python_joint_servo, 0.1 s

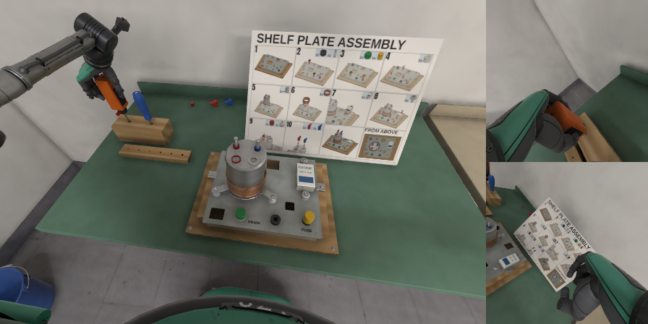R joints 49 68 -5 114 83 -99 11, 429 -330 411, 0 0 -100, 94 34 0, 10, tips 18 29 107, 17 65 108, 6 44 74, -10 40 66, -22 39 59. L joints 78 49 -72 59 41 -84 93, 617 505 187, 11 -2 -99, -16 -99 0, 37, tips 16 -20 124, 21 -72 126, 4 -71 125, -12 -67 121, -28 -88 110. Torso joints 309. Base. Head 8 48. Camera 105 12 559, 61 9 -78, 14 -99 -1
right.servo_j([0.856, 1.184, -0.082, 1.992, 1.452, -1.723, 0.189])
right.gripper.move(0.010)
right.move_thumb(0.018, 0.029, 0.107)
right.move_index(0.017, 0.065, 0.108)
right.move_middle(0.006, 0.044, 0.074)
right.move_ring(-0.010, 0.040, 0.066)
right.move_little(-0.022, 0.039, 0.059)
left.servo_j([1.364, 0.863, -1.251, 1.030, 0.720, -1.469, 1.615])
left.gripper.move(0.037)
left.move_thumb(0.016, -0.020, 0.124)
left.move_index(0.021, -0.072, 0.126)
left.move_middle(0.004, -0.071, 0.125)
left.move_ring(-0.012, -0.067, 0.121)
left.move_little(-0.028, -0.088, 0.110)
torso.move(0.309)
base.move(0.000, 0.000, 0.000)
head.move(0.142, 0.839)

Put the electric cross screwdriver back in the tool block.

right.servo_j([0.851, 1.186, -0.077, 1.994, 1.454, -1.722, 0.189])
right.gripper.move(0.011)
right.move_little(-0.021, 0.040, 0.059)
left.servo_j([1.342, 0.862, -1.251, 1.028, 0.713, -1.451, 1.628])
left.gripper.move(0.022)
left.move_thumb(0.016, -0.042, 0.119)
left.move_index(0.021, -0.059, 0.123)
left.move_middle(0.004, -0.065, 0.124)
left.move_ring(-0.012, -0.064, 0.120)
left.move_little(-0.028, -0.089, 0.110)
